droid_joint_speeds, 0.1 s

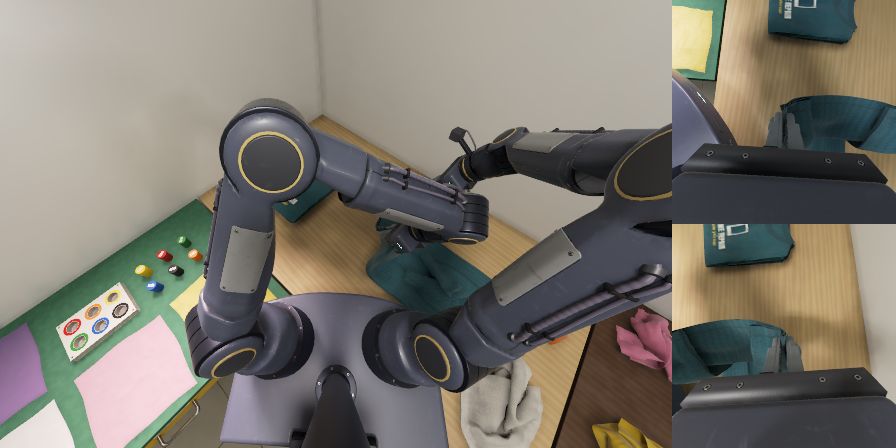R joints -21 18 -41 107 29 45 92, 473 -247 1030, 32 38 -87, 77 -64 0, 6. L joints -51 51 24 92 -48 86 -37, 310 -112 1031, 32 38 -87, 77 -64 0, 4. Torso joints 547. Base. Head 3 60. Camera 38 2 1544, 49 3 -87, 5 -100 0

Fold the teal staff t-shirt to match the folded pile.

[0.13, -0.18, -0.03, 0.08, 0.03, 0.08, -0.18, 0.93, -0.21, 0.12, 0.00, -0.18, 0.04, 0.19, 0.09, 0.99, 0.000, 0.000, 0.000, 0.00, 0.00, 0.00]
